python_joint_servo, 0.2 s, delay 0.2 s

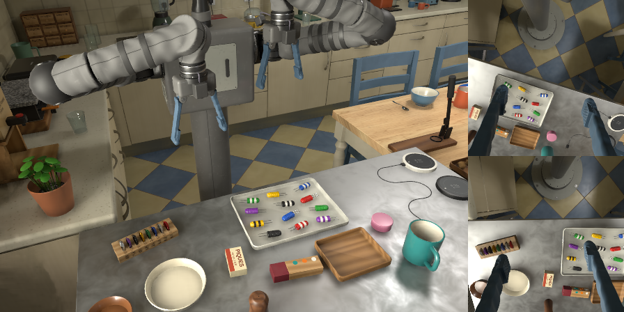R joints 102 36 -77 119 -117 128 -150, 400 -115 259, 0 0 -100, -17 98 0, 124. L joints 106 43 -62 131 -109 142 -128, 299 162 328, 0 0 -100, -17 98 0, 124. Camera 1199 -258 710, -80 24 -55, 31 95 -4
right.servo_j([1.783, 0.637, -1.351, 2.073, -2.047, 2.234, -2.623])
right.gripper.move(0.124)
left.servo_j([1.846, 0.748, -1.081, 2.280, -1.905, 2.470, -2.231])
left.gripper.move(0.124)

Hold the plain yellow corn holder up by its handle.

right.servo_j([1.769, 0.632, -1.350, 2.045, -2.043, 2.254, -2.549])
right.gripper.move(0.091)
left.servo_j([1.831, 0.740, -1.083, 2.295, -1.939, 2.463, -2.142])
left.gripper.move(0.091)
